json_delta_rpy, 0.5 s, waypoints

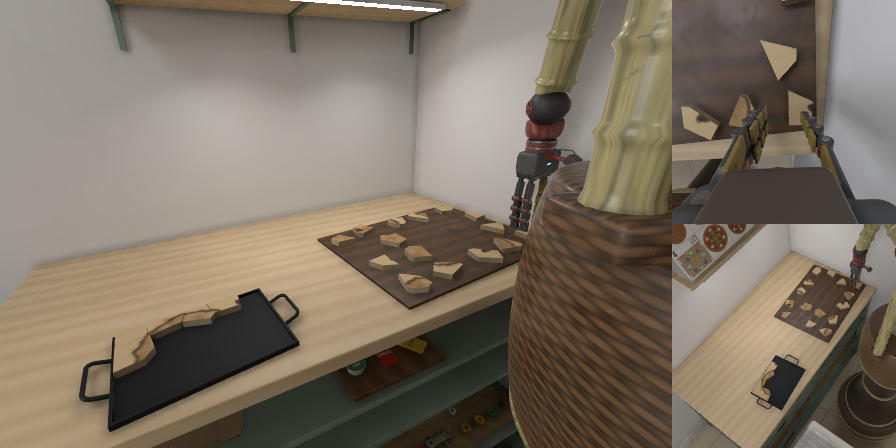R 536 -121 70, 1 -2 -100, 41 -91 2, 53. Base. Camera -232 392 385, 93 -1 -36, -3 -100 -5

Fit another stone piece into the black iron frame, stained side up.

{"arm": {"position": {"x": 15.6, "y": -32.4, "z": -13.2}, "rotation": {"roll": -0.6, "pitch": -0.3, "yaw": -0.5}}, "base": {"forward": 0.3, "left": -0.2, "turn_left": 0.0}}
